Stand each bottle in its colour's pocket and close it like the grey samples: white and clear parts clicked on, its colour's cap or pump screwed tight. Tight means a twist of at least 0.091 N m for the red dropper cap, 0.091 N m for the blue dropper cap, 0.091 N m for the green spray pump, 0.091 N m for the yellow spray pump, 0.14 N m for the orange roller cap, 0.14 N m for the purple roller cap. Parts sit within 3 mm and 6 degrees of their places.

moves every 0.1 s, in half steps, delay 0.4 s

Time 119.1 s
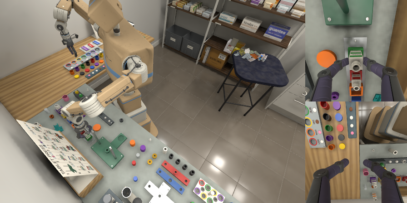C553 R351694514500600500572499431032t500475646i500524646e360613566 L393756369498600499439499421025t500521646i500479646e436651359

R502536464500484500500 L502496498t500497499i500504499
R501558441500474500500 L502496498t500501500i500499500
R500572426500464500500 L502492498t500503500i500497500
R501580418500456500500 L504468501t500505500i500495500
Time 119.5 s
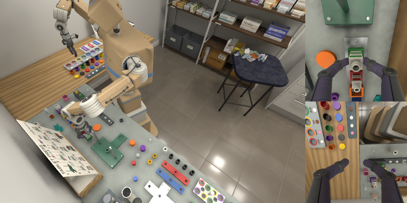C553 R351694514500600500572499431032t500475646i500524646e360613566 L393756369498600499439498421025t500521646i500479646e436651359

R502580416498452502500e458544401 L503440503
R502578415498448502500e464554400 L504420511
R503578413498446502500e474554396 L505412524
R503574411498446502500e487546393 L510404539500500498500t500501500
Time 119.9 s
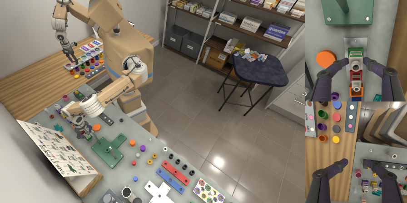C553 R350708502501600501585500447036t500474646i500526647e353615552 L393755369498600499439498421030t500523646i500477647e436651359

R503576411498448502500 L518396551
R502574415498454502500 L543392548501500496500
R503572423498460502500 L568390537e539426482
R504560446498472502500 L588396521e556416479
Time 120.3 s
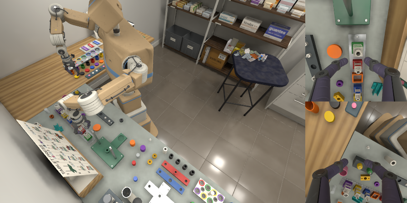C553 R350724484501600501598499481036t500473646i500526647e346624532 L394740372498600499439498421037t500527646i500473647e438642356

R502544470498482502500 L598400511e570416478
R503524488 L599404507e578426480
L595408506e584426490
L579422505e575438496
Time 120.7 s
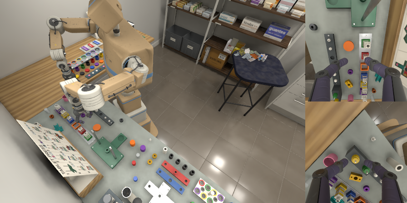C553 R350740467501600501599499512036t500473646i500526647e346634511 L403718381498600499439498421037t500527646i500473647e443628354

L556446504e553464499
L530470502e527484498
hold
hold
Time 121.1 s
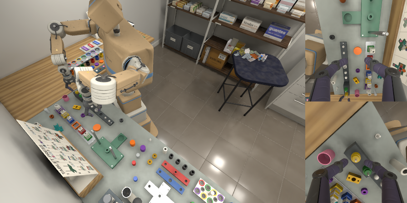C553 R350745465500600500599500517036t500473646i500526647e347639506 L422699382498600499439498421037t500527646i500473647e459611350

L501498504
R502500502
R502512502
R502526502
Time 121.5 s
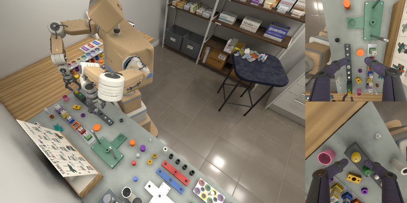C553 R350745465500600500599500517036t500473646i500526647e347639506 L427694381499600500439499421037t500527646i500473647e467606349

R502530502
R502526502t500505500i500495500
R503514503e500522500
R502504500t500505500
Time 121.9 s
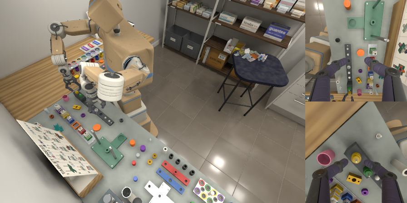C553 R350748465500600500599500517036t500473646i500526647e347641505 L428694382500600500439499421037t500527646i500473647e467606349

R502500502t500505500i500495500
Rt500505500i500495500
Rt500505500i500495500
Rt500503498i500495498
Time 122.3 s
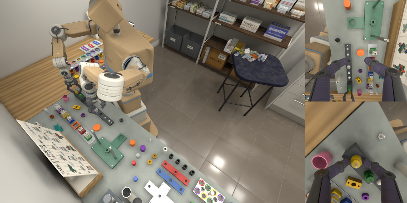C553 R350751465500600500599500517028t500478646i500522647e347645505 L427694382500600500439500421037t500527646i500473647e467606349

Rt500506497i500489496
R502494502t500509496i500485494
R502472502
R502448502t500510497i500486495
R502432502500498500500
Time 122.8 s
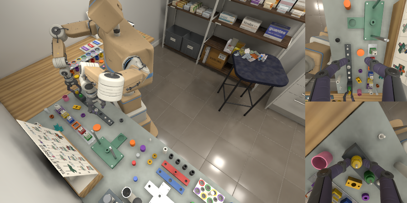C553 R350752465500600500599500517023t500481647i500520647e347645505 L427694382500600500439500421037t500527646i500473647e467606349

R501430506500494500500
R499436524500476500500
R495446544500454500500
R491454568500428500500
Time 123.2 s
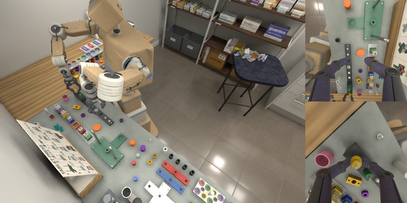C553 R350747465500600500599500517021t500481646i500519646e347642507 L427694382500600500439500421037t500527646i500473647e467606349

R488458583500410498500
R486460591502404498500e495478591
R487466589502410500500e498494594
R491474572500432500500
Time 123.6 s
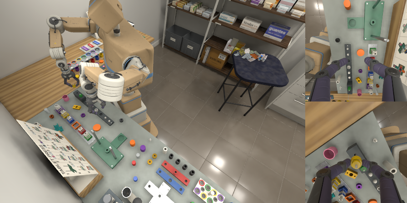C553 R349734469500600500594500533021t500481646i500519646e346632513 L428694382500600500439500421037t500527646i500473647e467606349

R497482553500456500500
R500488527502478500500e502502527
R502494509502492500500
hold
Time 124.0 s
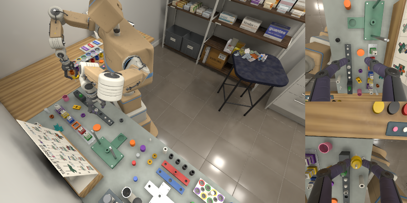C553 R346726488500600500552500585021t500481646i500519646e345627535 L427694382500600500439500421037t500527646i500473647e467606349

hold
hold
hold
B500499502
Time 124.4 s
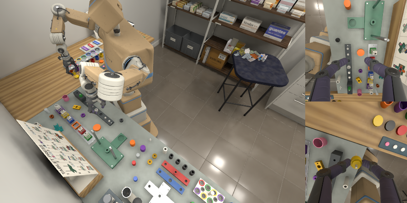C553 R346724493500600500539500592021t500481646i500519646e346627539 L427694382500600500439499421037t500527646i500473647e467606349

B500498508
B499497518
B499496528
B499494538
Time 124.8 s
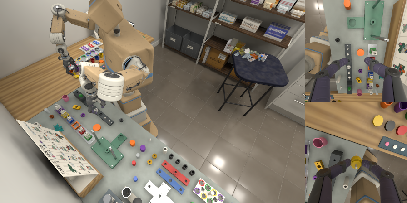C553 R346724493500600500539500592021t500481646i500519646e346627539 L427694382500600500439499421037t500527646i500473647e467606349

B498493547
B498492555
B498490562
B498489570
